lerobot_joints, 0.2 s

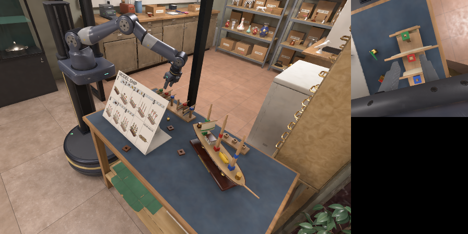R joints -30 74 36 10 89 28, 538 321 908, -38 -1 -93, 0 100 -1, 40. Torso joints 576. Base. Camera 1295 -451 1506, -51 59 -62, 71 70 8
{"j1.pos": -29.8, "j2.pos": 74.1, "j3.pos": 36.1, "j4.pos": 10.5, "j5.pos": 89.4, "j6.pos": 27.9, "grip.pos": 36, "t1.pos": 576.3, "forward.pos": 0.0, "left.pos": 0.0, "turn_left.pos": 0.0}

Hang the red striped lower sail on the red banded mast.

{"j1.pos": -29.9, "j2.pos": 75.6, "j3.pos": 36.2, "j4.pos": 10.7, "j5.pos": 87.5, "j6.pos": 27.7, "grip.pos": 36, "t1.pos": 576.4, "forward.pos": 0.0, "left.pos": 0.1, "turn_left.pos": 0.0}
